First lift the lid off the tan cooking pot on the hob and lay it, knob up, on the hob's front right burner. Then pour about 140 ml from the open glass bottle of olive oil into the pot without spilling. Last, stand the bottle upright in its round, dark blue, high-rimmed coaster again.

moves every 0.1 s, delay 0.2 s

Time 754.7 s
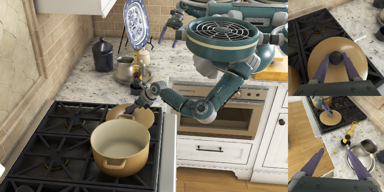C534 R532669623462577448419500559080e605645651 L482712527442574534550500586043e558669470

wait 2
L500497499
hold
L500497500
hold
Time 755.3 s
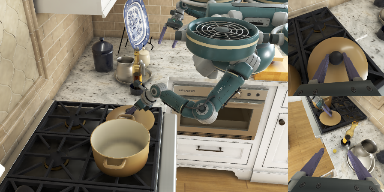C534 R532669623462577448419500559080e605645651 L482712527442574534550500586043e558669470

L500497499
hold
hold
hold
L499500500500500500515
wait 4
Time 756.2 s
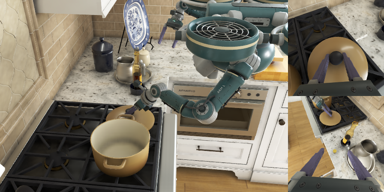C534 R532669623462577448419500559080e605645651 L482712527442574534550500586045e558669470

hold
hold
hold
L501498499500500500505
L504493497
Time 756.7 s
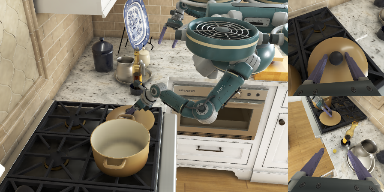C534 R532669623462577448419500559080e605645651 L482712527442574534550500586058e558669470

L507485496500500500515
L513473498500501501500
L516464504502503502511
L515465521505507505500
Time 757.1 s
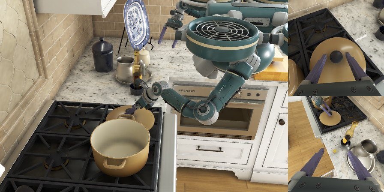C534 R532669623462577448419500559080e605645651 L484708526442574534550500586070e559668468

L512470539508510507500
L510476551510512509500
L508479554510512510500
L508481555510513510500
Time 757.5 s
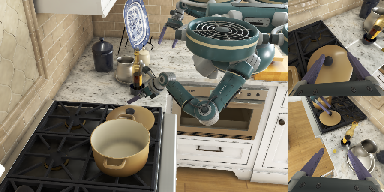C534 R532669623462577448419500559080e605645651 L490693539441565548561497579076e559668467

L508481555510513509500
L508480554511513509500
L509480554511512510503
L509480554510512510500
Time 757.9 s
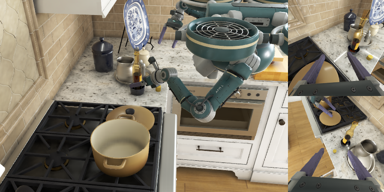C534 R532669623462577448419500559080e605645651 L493687559443551564573496568076e558670474

L509481552510512509504
L508483545509511508500e491496521
L507486537507509507500
L505490527505507505500
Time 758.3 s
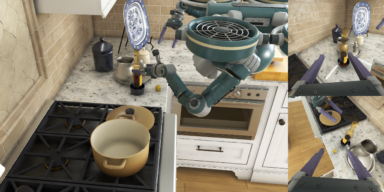C534 R532669623462577448419500559080e605645651 L497679580449533580584497554080e555672485

L503493518504505504500
L502496509
hold
hold
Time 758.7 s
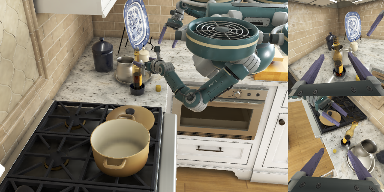C534 R532669623462577448419500559080e605645651 L499675591455524586589500547080e553670491

hold
R500502500 L500503499
R500508500e500508500 L500508499e500508499
R500515500e500516500 L500516500e499516500
R500522500e500523500 L500522500e499522500
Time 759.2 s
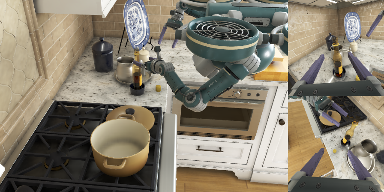C534 R532671623462577448419500559080e605646651 L499676590455524586588500547080e553671491

R500527500e501525499 L500527500e501524500
R500527500e501525499 L500527500e501524500
R500525500e501524499 L500526500e501523500
R500521500e500522500 L500521500e500521500
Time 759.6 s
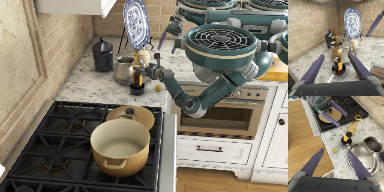C534 R532680623462577448419500559080e605653651 L499685590455524586588500547080e553678491

R500520500e500521500 L500520500e500521500
R500521500e500521500 L500520500e500521500
R500522500e501521500 L500521500e500521500
R500520500e500520500 L500520500e500520500
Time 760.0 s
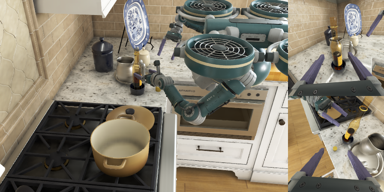C534 R531690623462577448419500559080e605665651 L499695591455524586588500547080e553690491

R500519500e500520500 L500520500e500520500
R500518500e500519500 L500518500e499520500
R500513500e499516501 L500513500e498518500
R500506500e499508501 Le498510500
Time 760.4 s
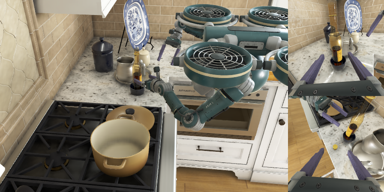C534 R532698623462577448419500559080e605673651 L499703591455524586588500547080e553698491

hold
R500500500
hold
hold
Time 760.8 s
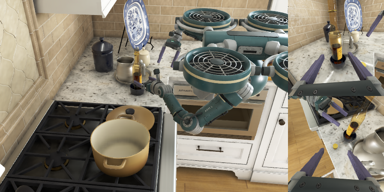C534 R532699623462577448419500559080e605675651 L499704591455524586588500547080e552700491

L499501501
L496503507
L493504515500500500492
L488507525
L484509532500500500488
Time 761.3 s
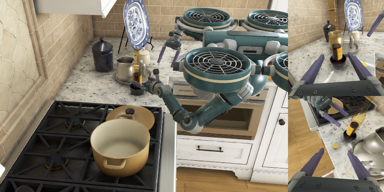C534 R532700623462577448419500559080e605675651 L497706593455524586588500547080e552700494

L483509534
L485509531500500500495
L489507524
L491504515
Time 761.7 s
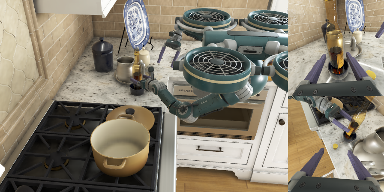C534 R532699623462577448419500559080e605675651 L491709607455524586589500546066e548693508

L495502507
L497501503500499500460
L499501501500500500460
L499501502500500500460
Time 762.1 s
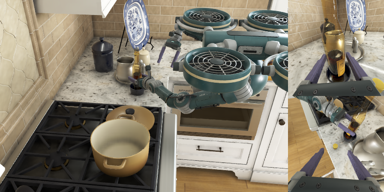C534 R532699623462577448419500559080e605675651 L489710611455524586589500546062e547689513

L499501501500500500490
L499501500500500500490
L500501500500500500490
hold
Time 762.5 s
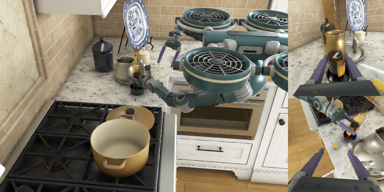C534 R532700623462577448419500559080e605675651 L489710611455524586589499547051e546688514

hold
hold
hold
hold
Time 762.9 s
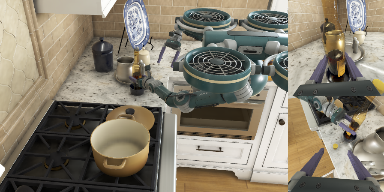C534 R532700623462577448419500559080e605675651 L489710611455524586589499547051e546688514

L500493501
L500483501
L500468501
L499457498
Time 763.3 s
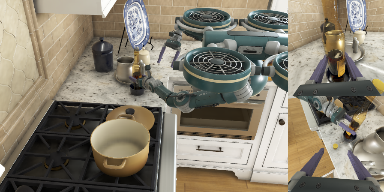C534 R532700623462577448419500559080e605675651 L489708611455525586588499547051e547688514

L501455489502498498500
L503460476505495495500
L505474461507493491500e503518467
L506488450509492489500e508523460
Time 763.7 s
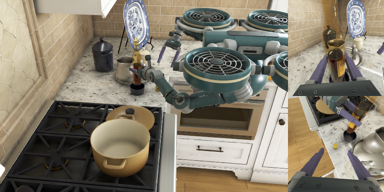C534 R532699623462577448419500559080e605675651 L489692607453524585587495549051e545689509

L507497446510491488500e514525459
L507499446510490488500
L507499445509490488500
L507499445509490488500
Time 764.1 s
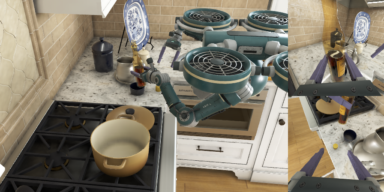C534 R532699623462577448419500559080e605675651 L492689588447522582579478557051e548696497

L507499445510491488500
L507499445510491487500
L507499445509490488500
L508499446509490488500e526501463
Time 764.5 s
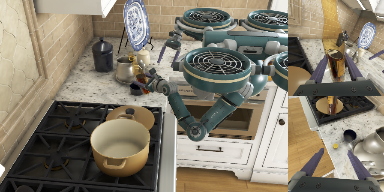C534 R532700623462577448419500559080e605675651 L495688562439521576563455563051e560704478

L508500446510490487500e527496461
L507499445510491487500e529492462
L507499444510491488500e531490464
L507500445510490488500e533486465
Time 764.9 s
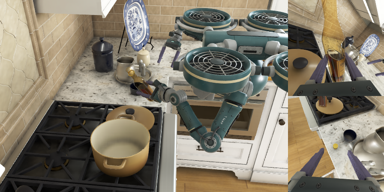C534 R532700623462577448419500559080e605675651 L498688542433523571547439564051e568704466

L507500449510491487500e532484470
L507498455511492487500e529484476
L506497465513493487500e524489484
L506497476514495487500
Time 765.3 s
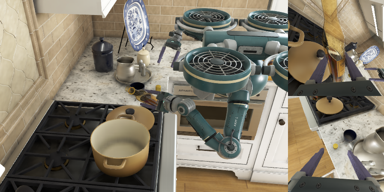C534 R532699623462577448419500559080e605675651 L501688521429526566527424559051e581699452

L504497488515497488500
L503497496515498489500
L502497501513499491500
L502497502510500493500
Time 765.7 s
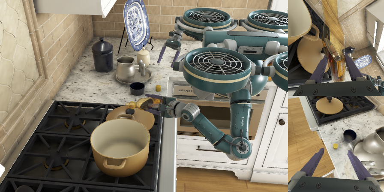C534 R532700623462577448419500559080e605675651 L503687512430525567507409541051e589696448

L502497502508500495500
L501498502505500497500
L500499501503500498500
L500499500
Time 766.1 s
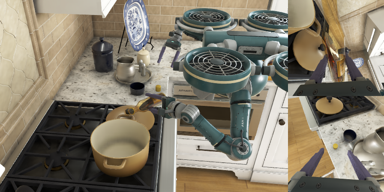C534 R532700623462577448419500559080e605675651 L504686513432523569500405531051e589697449

hold
hold
hold
L500499500501500500500
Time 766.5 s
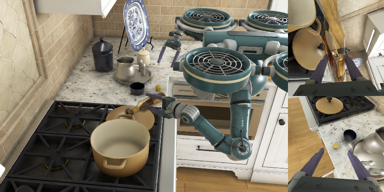C534 R532700623462577448419500559080e605675651 L504686513432522570499404529051e589697449

L500498501502500499500
L500497501505500497500
L500497501506500496500
L501494501508500495500
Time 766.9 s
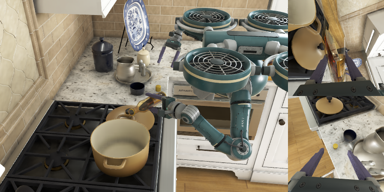C534 R532700623462577448419500559080e605675651 L504686514432522570498404527051e590698449

L501492501509500494500
L500491501509500494500
L500492500508500495500
L500494500505500496500
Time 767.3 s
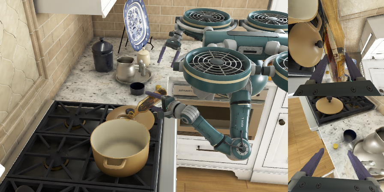C534 R532700623462577448419500559080e605675651 L505683514434518573489402515051e589698450

L500496500503500498500
L500497500502500499500
L500497500
L499498500501500499500
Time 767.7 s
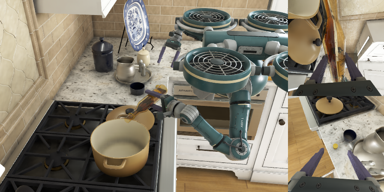C534 R532700623462577448419500559080e605675651 L505682514435517574485402509051e588699450

L499498500
L500498500501500500500
L500498500501500500500
L500498500
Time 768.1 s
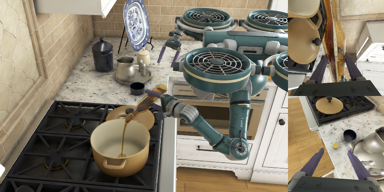C534 R532700623462577448419500559080e605675651 L505681514435516574484402507051e588698450

L500498499501500499500
L500498499
hold
L499498500501500500500
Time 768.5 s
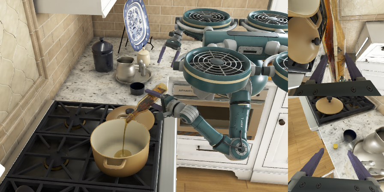C534 R532700623462577448419500559080e605675651 L505681514435516575483402506051e588698450

hold
L500498500501500499500
L500498500501500499500
L500497500
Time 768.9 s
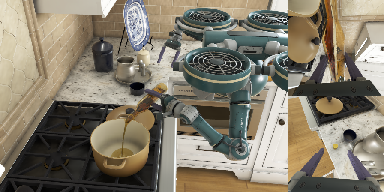C534 R532700623462577448419500559080e605675651 L505680514435515575482402504051e588699450

L500498500501500500500
L500498500
L500498500501500499500
hold
